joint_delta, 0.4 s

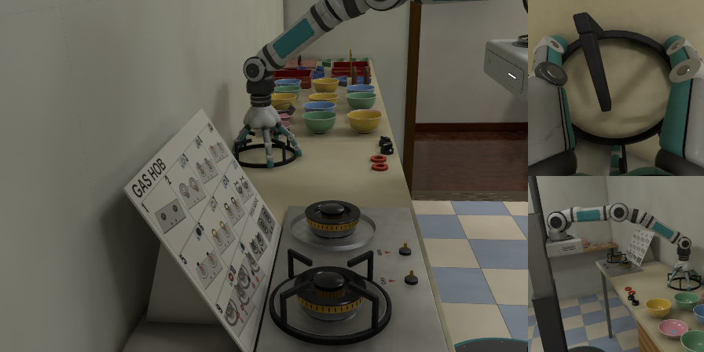R joints 21 81 45 0 55 -93, 721 -250 7, -1 1 -100, 31 95 0, 158, tips 0 -102 139, 97 -31 139, 59 81 140, -59 81 140, -96 -31 139. Torso joints 840. Base. Camera 505 1265 521, 13 -93 -35, -99 -13 -4

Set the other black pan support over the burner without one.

R461372705500419538500t500523508i465511511m479472510r521472510l531510510 B500500500
